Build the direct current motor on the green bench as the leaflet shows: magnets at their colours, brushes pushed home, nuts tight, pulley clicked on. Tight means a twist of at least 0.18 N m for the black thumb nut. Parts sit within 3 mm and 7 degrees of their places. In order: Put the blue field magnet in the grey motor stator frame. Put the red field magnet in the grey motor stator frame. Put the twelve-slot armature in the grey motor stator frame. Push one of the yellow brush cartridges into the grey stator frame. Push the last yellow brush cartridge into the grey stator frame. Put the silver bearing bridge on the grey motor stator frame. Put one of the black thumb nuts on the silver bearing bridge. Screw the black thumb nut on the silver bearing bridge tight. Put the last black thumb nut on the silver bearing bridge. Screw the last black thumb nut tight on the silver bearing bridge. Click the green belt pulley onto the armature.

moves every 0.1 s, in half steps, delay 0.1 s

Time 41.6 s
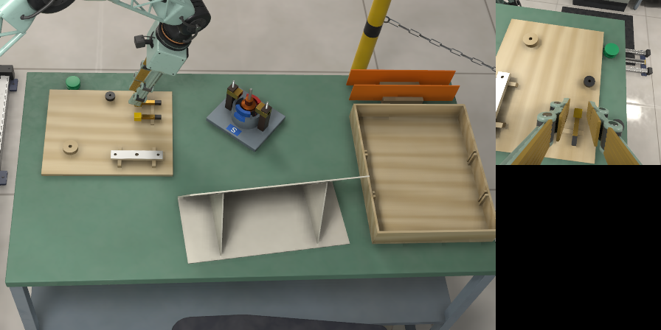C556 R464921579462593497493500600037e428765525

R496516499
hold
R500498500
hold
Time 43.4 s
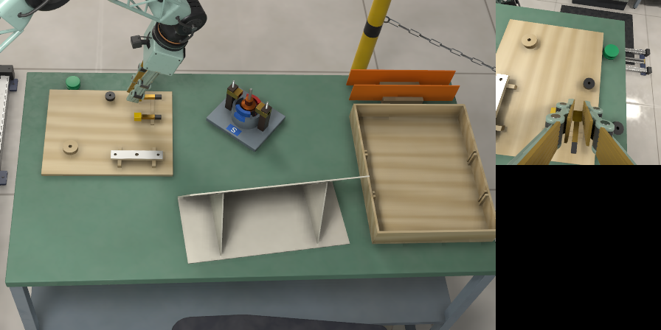C556 R463918579463593498494500600017e427762524

hold
hold
hold
R503478499503492499500
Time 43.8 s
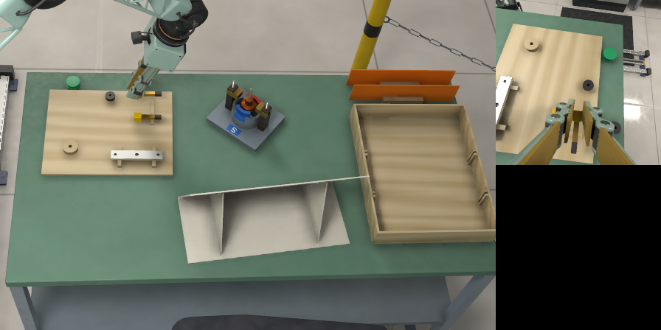C556 R463916579463593498494500600017e426760524

R509452497506484494500
R527422490510472489500
R548412482513464485500
R572418473513458485500
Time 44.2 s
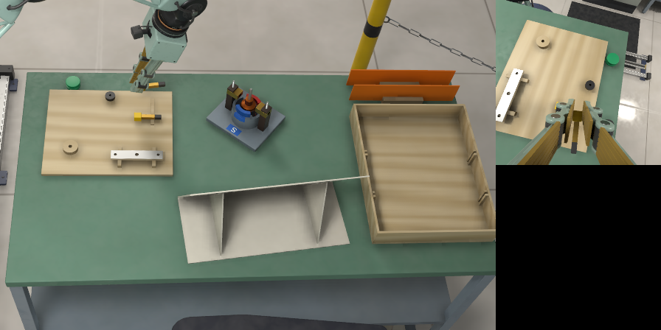C556 R467905578468595498479495598017e423754521

R588434468511456485500
R600454464509452484500
R608466460508450484500
R612478461506446483500
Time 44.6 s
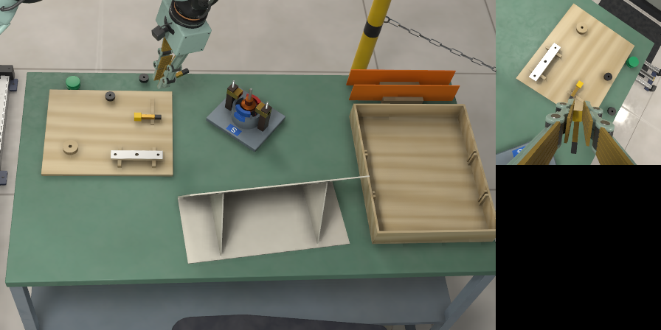C556 R485892571479598498448490585017e423746513

R614486460504444482500
R614496460502440482500
R614500460500440481500
R614506462496438480500
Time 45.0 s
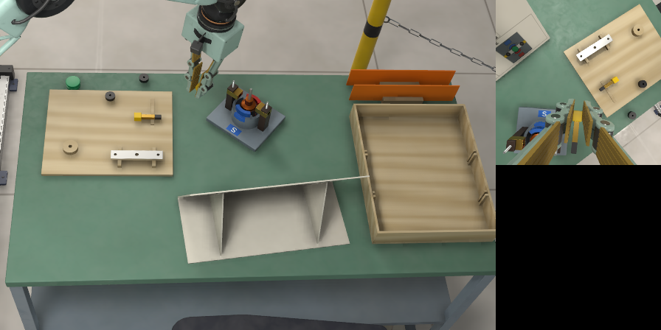C556 R508889562489599495418494557017e429750509

R616508462494436481500
R616514460491436482500
R616516460490438484500
R615520464490438484500
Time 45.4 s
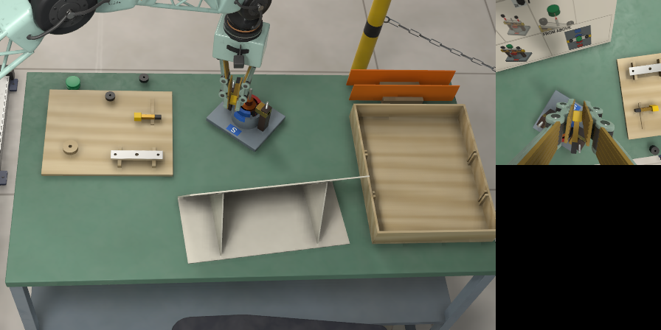C556 R531890554501599490401503515017e436758506

R615522464489438484500
R614526466486440485500
R614530466484444484500
R616534469483446486500
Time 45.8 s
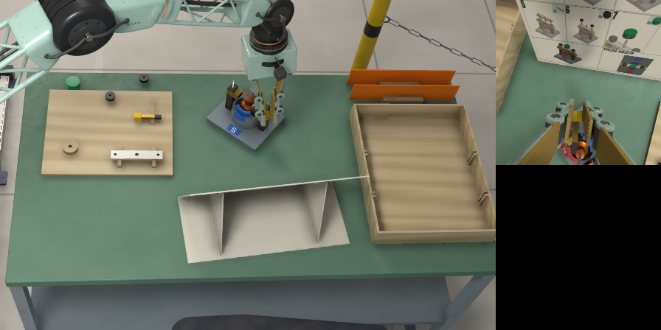C556 R551894547512598486403508477017e445770505

R615538470484448484500
R614544481484452484500
R601550493482454484500
R546548526480454491500
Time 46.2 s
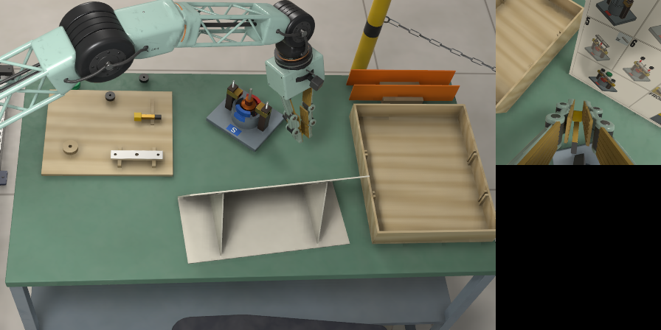C556 R576901541524595481420508440017e454788504

R484538554480454496500
R453518558484468497500
R452508543492484499500
R470504522497494503500
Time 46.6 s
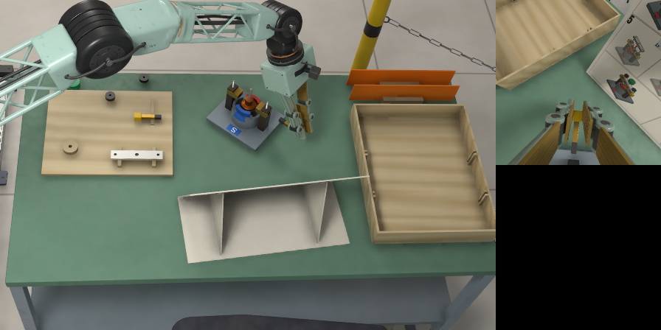C556 R575908550532592477439502421017e452794511

R487500506501498504500
hold
hold
hold
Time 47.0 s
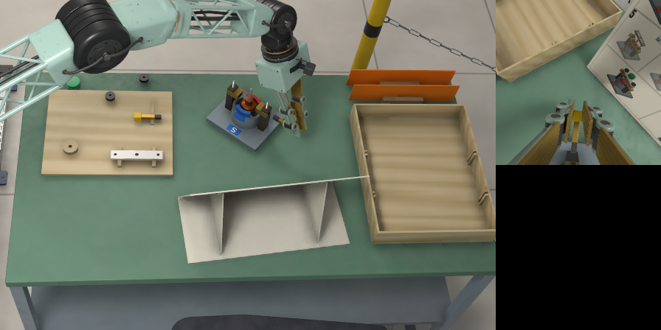C556 R572908551531592477440500420017e450792513

hold
hold
hold
R489500507
R479502514501500503500
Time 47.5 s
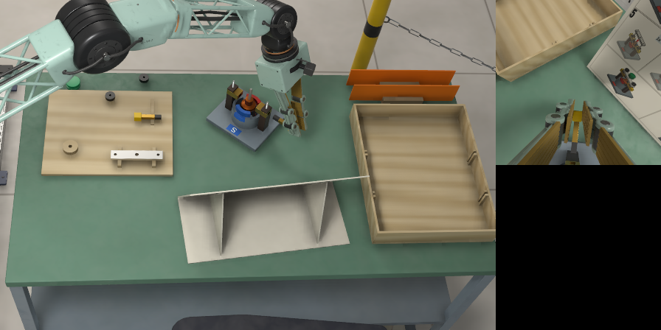C556 R572908551531592478440500420017e450792513

R476500515
R484498511
hold
hold
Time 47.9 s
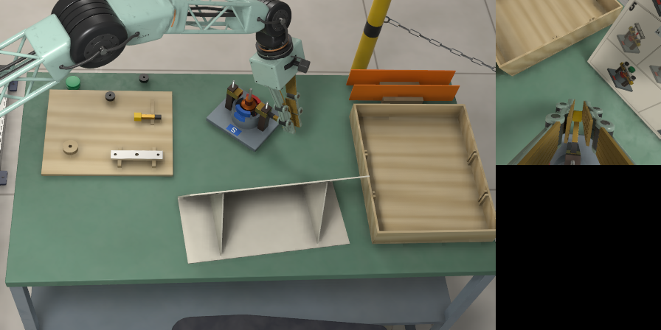C556 R568908554530593478441500420017e448789514

R500502500
hold
hold
R486500512
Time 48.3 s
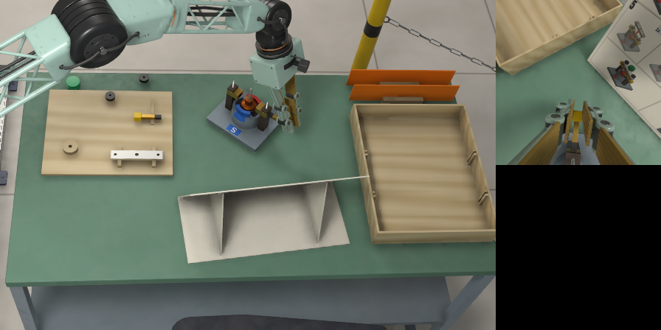C556 R568908554530593478440500420017e448790514

R470500522
R456498530
R454500531
R465500524
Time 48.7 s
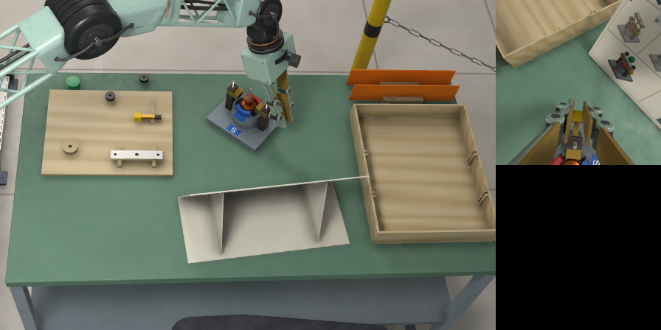C556 R562908559530593478441501420017e446786516

R476500515
R489500507
hold
hold
